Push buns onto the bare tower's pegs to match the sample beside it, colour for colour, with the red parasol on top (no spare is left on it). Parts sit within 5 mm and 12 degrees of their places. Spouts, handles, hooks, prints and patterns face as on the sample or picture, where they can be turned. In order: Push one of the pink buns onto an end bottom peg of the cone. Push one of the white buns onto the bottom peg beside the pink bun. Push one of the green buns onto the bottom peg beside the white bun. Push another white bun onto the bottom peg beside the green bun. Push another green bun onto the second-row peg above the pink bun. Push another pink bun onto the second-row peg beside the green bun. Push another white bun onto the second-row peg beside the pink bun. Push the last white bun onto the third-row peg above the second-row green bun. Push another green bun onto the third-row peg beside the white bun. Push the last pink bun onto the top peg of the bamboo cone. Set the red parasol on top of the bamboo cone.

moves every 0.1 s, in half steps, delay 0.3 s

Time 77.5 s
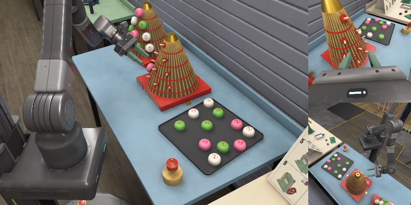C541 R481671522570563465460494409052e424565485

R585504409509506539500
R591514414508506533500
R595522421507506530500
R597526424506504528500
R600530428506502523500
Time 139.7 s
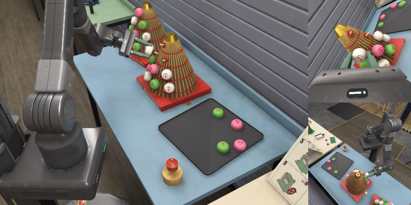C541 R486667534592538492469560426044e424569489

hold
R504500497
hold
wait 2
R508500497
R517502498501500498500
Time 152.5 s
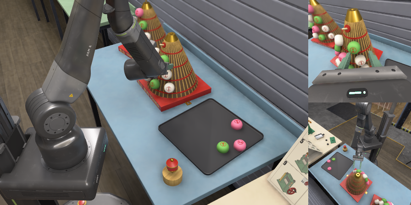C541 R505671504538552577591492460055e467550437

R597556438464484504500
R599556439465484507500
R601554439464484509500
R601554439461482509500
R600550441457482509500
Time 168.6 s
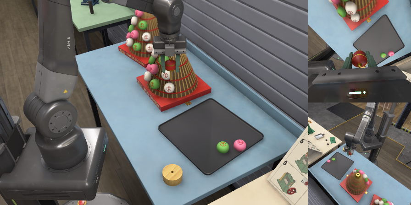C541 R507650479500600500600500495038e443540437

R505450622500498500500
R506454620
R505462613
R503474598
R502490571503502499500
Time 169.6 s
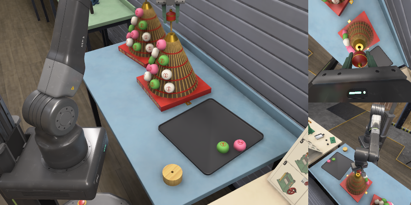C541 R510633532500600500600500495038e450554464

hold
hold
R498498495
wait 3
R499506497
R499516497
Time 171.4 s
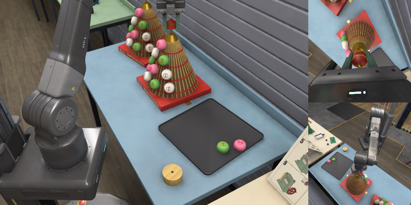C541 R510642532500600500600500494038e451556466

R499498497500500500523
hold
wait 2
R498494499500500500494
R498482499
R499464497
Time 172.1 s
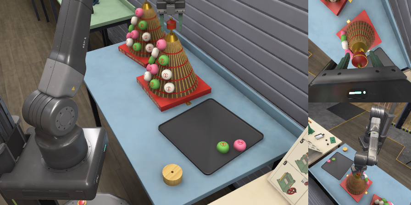C541 R510642532500600500600500494061e451556465

R499440497497494492500
R500428500495484484500
R492446507488468471500
R486474513481456459500
R474508520476452454500
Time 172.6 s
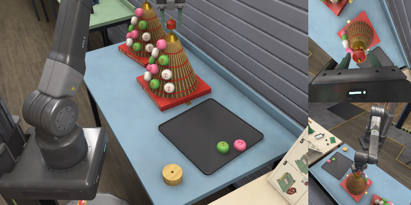C541 R510633532503600499600497498055e448553464

R461532523475452453500
R451556520469454455500
R444570516467456456500
R446580508463456458500
R446582499460458459500
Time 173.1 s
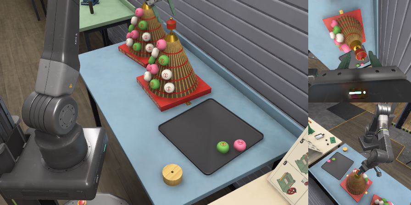C541 R504633537542590489585465540055e435552468

R451580490458460460500
R457576487455460461500
R466566483456462464500
R474556480461464466500
R487540482473474475500
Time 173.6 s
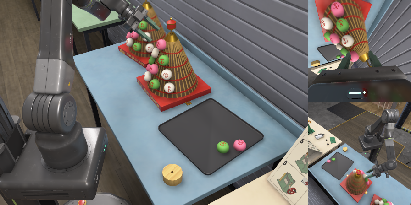C541 R490654538578561484546463581055e425561481

R497526489483484485500
R503510495492492494500
R502502496
hold
hold
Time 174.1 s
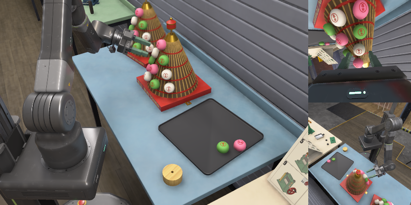C541 R485666534592537492517481597055e423569489

hold
hold
R504498497
hold
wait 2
R513506497
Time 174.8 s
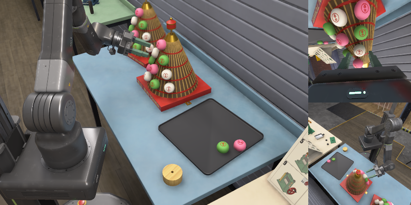C541 R485666534592537492516481597055e423569489

R524512497
R531514496
R531512496
R524508497
R516506495498500499500
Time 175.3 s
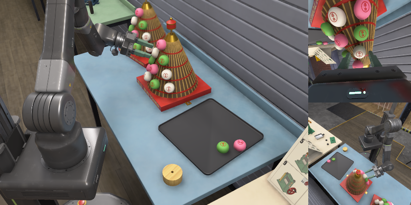C541 R489668534592537492516481597055e426570490

hold
hold
R501498498500500500482
hold
hold
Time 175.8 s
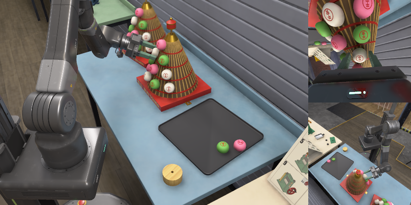C541 R493670533592537491516482597055e429572491

hold
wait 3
R501500498502500501492
hold
hold
R503500499488496501500
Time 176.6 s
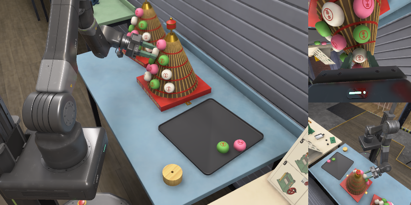C541 R493670534592537491516482597044e429572490

R503500499479492502500
R504500497476490503500
R505500498477490502500
R505500498486494502500
hold
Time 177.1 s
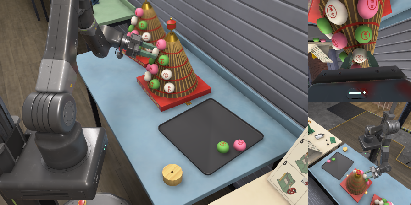C541 R493670533592537491512494599044e429572490

hold
R503500499500500500490
R501500498500500500513
hold
R501500498
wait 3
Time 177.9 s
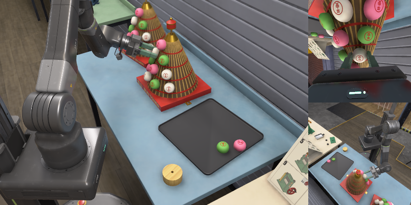C541 R493670534592537491509500600045e429572491

R498498499
R489494499
R475488501
R450478501
R430470505
R419466505
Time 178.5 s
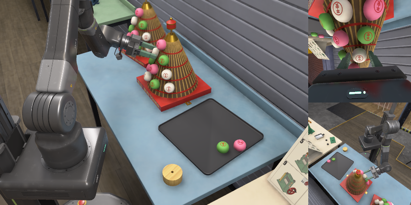C541 R492669534592537491509500600057e427571490

R423468505
R443476502
R466486501
R487492500
hold
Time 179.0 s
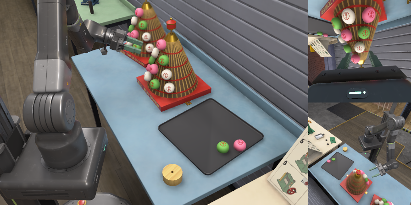C541 R473662536592537491509500600057e414566487

R501500498
hold
hold
hold
hold
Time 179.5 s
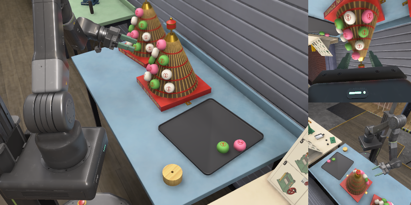C541 R470660536592537491510500600057e413566486

hold
hold
hold
hold
hold
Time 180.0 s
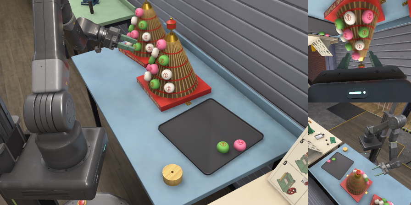C541 R470660536592537491509500600057e413566486

hold
hold
hold
hold
hold
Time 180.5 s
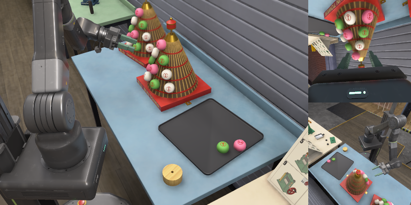C541 R470660536592537491509500600057e413566486

done
